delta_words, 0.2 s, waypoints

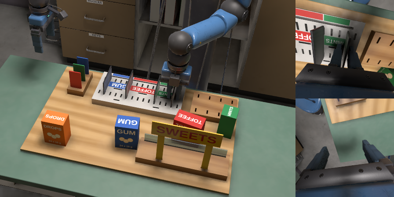R -321 924 1225, 0 100 0, -23 0 -97, 94. L 140 1020 1073, 0 100 1, 98 0 -22, 20. Base. Camera 1078, 3 70 72, 100 -5 0

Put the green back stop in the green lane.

R right 17 up 1 near 10 close 40 L up 18 B500500500
